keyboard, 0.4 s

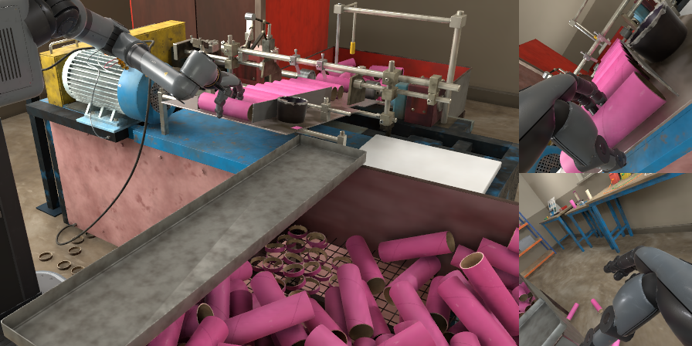R -595 475 698, 88 45 -12, -18 8 -98, 96, tips 17 -13 122, 29 106 123, 6 107 125, -18 107 121. L -93 545 1510, -6 93 37, -54 28 -79, 62, tips 17 -7 124, 27 -86 125, 6 -86 124, -16 -86 121. Base. Camera 847, 0 45 89, 100 1 0

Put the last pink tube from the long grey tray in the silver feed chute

L> d1 r10 s4
